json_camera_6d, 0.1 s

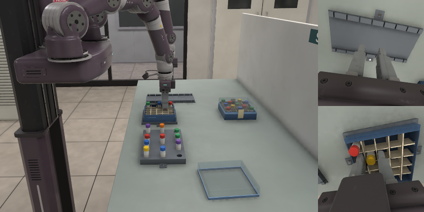R 28 -8 1299, 2 93 36, 1 36 -93, 29. L 49 -138 1501, 1 94 35, 100 -1 0, 26. Base. Camera 510, -1 -93 -35
{"right": {"position": [0.028, -0.008, 1.299], "rotation": [1.000, -0.017, -0.001, 0.006, 0.356, -0.935], "gripper": 0.029}, "left": {"position": [0.049, -0.138, 1.501], "rotation": [0.001, -0.350, 0.937, 1.000, -0.008, -0.004], "gripper": 0.026}, "base": [0.000, 0.000, 0.000]}

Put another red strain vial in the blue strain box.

{"right": {"position": [0.027, -0.014, 1.296], "rotation": [1.000, -0.017, -0.001, 0.005, 0.356, -0.935], "gripper": 0.029}, "left": {"position": [0.048, -0.138, 1.501], "rotation": [0.001, -0.350, 0.937, 1.000, -0.008, -0.004], "gripper": 0.026}, "base": [0.000, 0.000, 0.000]}
